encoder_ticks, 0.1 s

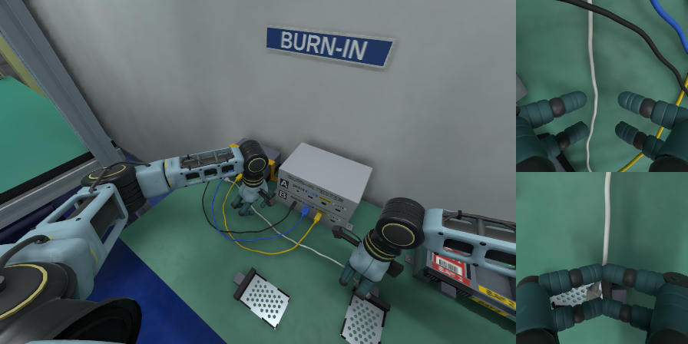R joints 100 41 -117 117 95 -68 90, 372 -122 51, -11 5 -99, 94 -31 -12, 0, tips 19 -4 108, 19 7 108, -19 5 104, -19 -5 103. L joints 62 42 -73 95 70 -90 19, 488 186 27, -1 0 -100, -86 50 1, 28, tips 19 22 109, 19 -22 109, -19 -22 109, -19 22 109. Torso joints 719. Base. Camera 131 31 573, 67 26 -70, 37 -93 0
3185,2519,718,3384,3124,1278,3076,0,19,-4,108,19,7,108,-19,5,104,-19,-5,103,2756,2529,1220,3129,2843,1027,2270,28,19,22,109,19,-22,109,-19,-22,109,-19,22,109,719,0,0,2048

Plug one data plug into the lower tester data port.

3184,2603,711,3495,3160,1273,3113,0,19,13,91,19,-17,80,-19,-11,88,-19,11,88,2754,2528,1218,3128,2840,1030,2270,27,19,21,109,19,-22,110,-19,-23,109,-19,22,110,721,0,0,2048
